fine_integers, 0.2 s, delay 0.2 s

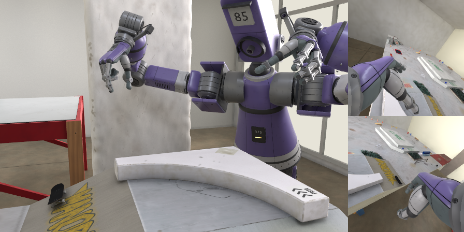R 447 -340 290, -3 16 -99, 97 -22 -6, 34, tips 15 12 124, 15 79 125, 6 44 74, -10 40 66. L 497 126 349, 66 -54 -53, -65 -76 -4, 96, tips 15 12 123, 21 -106 124, 4 -106 125, -13 -107 122. Camera 1152 231 366, -86 -47 -19, -48 88 0
44688,-33980,28956,-23511,-18614,-1129,3412,1528,1205,12433,1503,7879,12522,590,4355,7421,-1011,4004,6627,49737,12625,34909,23425,-8905,13260,9600,1503,1197,12309,2112,-10562,12425,394,-10616,12531,-1257,-10691,12154

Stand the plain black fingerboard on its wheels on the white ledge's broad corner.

52737,-36216,24028,-24346,-15549,-2190,2254,1516,2225,12333,1602,6783,12425,590,4352,7218,-1011,4004,6427,49736,12609,34913,23422,-8907,13262,9600,1503,1197,12309,2112,-10563,12425,394,-10616,12531,-1257,-10691,12154
